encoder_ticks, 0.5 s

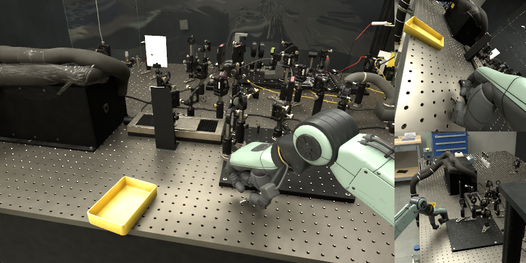R joints -48 -5 109 -7 -63 -1, 417 351 16, 16 -3 -99, 67 74 8, 7, tips 22 37 129, 24 75 131, 7 52 90, -13 48 79. Torso joints 781. Camera -72 367 438, 86 17 -48, 20 -98 0
1504,1996,3288,1963,1336,2033,7,22,37,129,24,75,131,7,52,90,-13,48,79,781

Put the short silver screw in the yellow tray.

1506,1994,3254,1962,1373,2038,7,22,37,129,24,75,131,7,52,90,-13,48,80,781
